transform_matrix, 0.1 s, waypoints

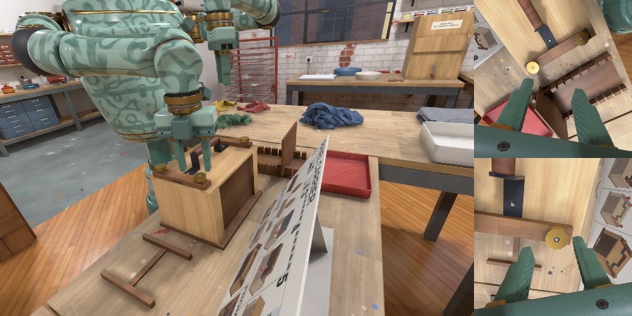R 562 -83 230, -1 0 -100, 68 74 -1, 44. L 420 105 369, 0 0 -100, -95 32 0, 44. Base. Camera 962 -253 457, -73 51 -46, 60 80 -7
right matrix: -0.736 0.677 -0.008 0.562 0.677 0.736 -0.001 -0.083 0.005 -0.006 -1.000 0.230; gripper: 0.044
left matrix: -0.324 -0.946 0.004 0.420 -0.946 0.324 -0.004 0.105 0.003 -0.005 -1.000 0.369; gripper: 0.044
base: 0.000 0.000 0.000

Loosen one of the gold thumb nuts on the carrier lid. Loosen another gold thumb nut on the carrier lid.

right matrix: -0.747 0.665 -0.008 0.562 0.665 0.747 0.002 -0.083 0.007 -0.004 -1.000 0.231
left matrix: -0.693 -0.721 0.001 0.408 -0.721 0.693 -0.006 0.100 0.003 -0.005 -1.000 0.347
base: 0.000 0.000 -0.001
